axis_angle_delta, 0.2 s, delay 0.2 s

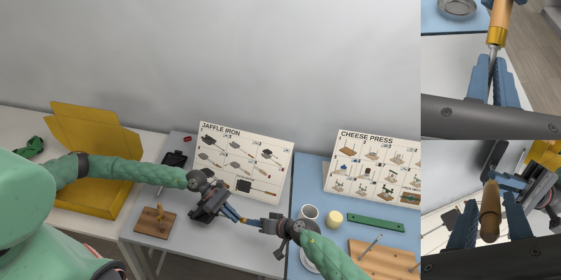R 560 -306 190, 13 80 -59, -58 54 61, 30. L 570 -235 144, -15 -91 -39, -99 16 0, 8. Base. Camera 45 -408 1136, 61 33 -72, 46 -89 -1

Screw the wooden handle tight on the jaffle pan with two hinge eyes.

right position: 0.0 0.0 0.0; rotation: -0.12 -0.80 0.59 42.6
left position: 0.0 0.1 0.0; rotation: -0.87 0.42 0.26 0.1; gripper: 0.0
base: 0.0 0.0 0.0
